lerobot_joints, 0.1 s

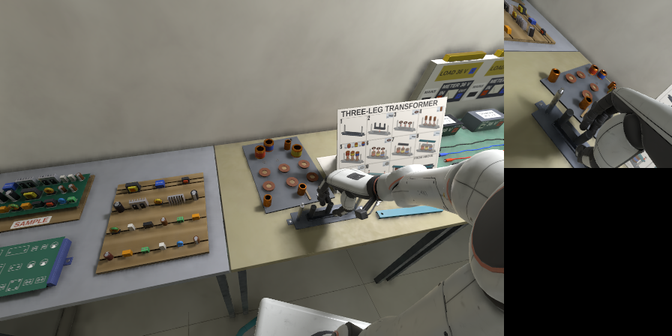R joints 17 2 134 51 44 -119, 501 7 61, 3 3 -100, 75 66 4, 28, tips 21 42 176, 34 91 178, 9 91 178, -14 57 90, -30 56 83. Torso joints 445. Base. Camera 19 174 711, 67 15 -73, 22 -98 0
{"j1.pos": 16.9, "j2.pos": 2.1, "j3.pos": 134.5, "j4.pos": 50.6, "j5.pos": 44.0, "j6.pos": -118.6, "grip.pos": 21, "thumb_x.pos": 21.2, "thumb_y.pos": 41.8, "thumb_z.pos": 176.1, "index_x.pos": 34.1, "index_y.pos": 91.4, "index_z.pos": 178.1, "middle_x.pos": 9.3, "middle_y.pos": 91.2, "middle_z.pos": 178.2, "ring_x.pos": -13.9, "ring_y.pos": 57.0, "ring_z.pos": 90.1, "little_x.pos": -30.3, "little_y.pos": 55.8, "little_z.pos": 83.2, "t1.pos": 444.8, "forward.pos": 0.0, "left.pos": 0.0, "turn_left.pos": 0.0}

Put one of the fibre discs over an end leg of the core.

{"j1.pos": 16.9, "j2.pos": 2.1, "j3.pos": 134.5, "j4.pos": 50.6, "j5.pos": 44.0, "j6.pos": -118.6, "grip.pos": 21, "thumb_x.pos": 21.2, "thumb_y.pos": 41.3, "thumb_z.pos": 176.7, "index_x.pos": 34.1, "index_y.pos": 91.3, "index_z.pos": 178.1, "middle_x.pos": 9.4, "middle_y.pos": 91.9, "middle_z.pos": 178.0, "ring_x.pos": -13.9, "ring_y.pos": 57.0, "ring_z.pos": 93.1, "little_x.pos": -29.8, "little_y.pos": 55.8, "little_z.pos": 83.8, "t1.pos": 444.9, "forward.pos": -0.1, "left.pos": 0.0, "turn_left.pos": 0.0}
